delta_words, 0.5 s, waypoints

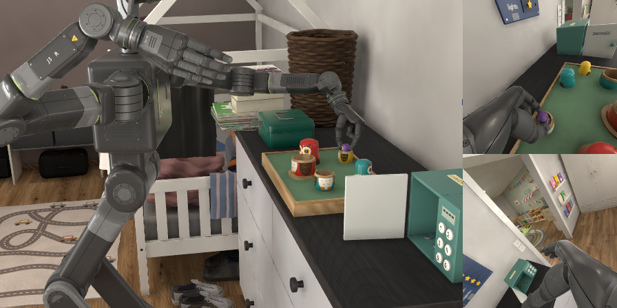R -41 184 1178, 82 37 42, 42 9 -90, 96, tips 15 -12 123, 21 106 124, 4 106 125, -13 107 122, -28 104 102. L 348 586 1840, -23 91 -36, -84 0 55, 10, tips 16 -28 124, 15 -62 125, 7 -44 63, -10 -42 56, -22 -42 51. Camera 675, -1 31 95, 100 3 0

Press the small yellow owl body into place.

R right 1 L right 0 tipaway 0 open 4t500504500i500496500m500500500r500500500l501501501
